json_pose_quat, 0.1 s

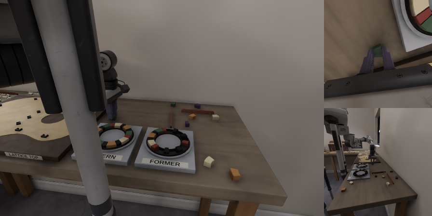R 489 -144 883, 1 0 -100, -90 44 -1, 20. Base. Camera -157 -253 1220, 89 -14 -44, -14 -99 2
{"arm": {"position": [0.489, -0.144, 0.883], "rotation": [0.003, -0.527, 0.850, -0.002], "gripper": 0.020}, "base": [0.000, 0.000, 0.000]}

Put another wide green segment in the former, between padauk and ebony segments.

{"arm": {"position": [0.488, -0.145, 0.891], "rotation": [0.003, -0.526, 0.850, -0.002], "gripper": 0.000}}
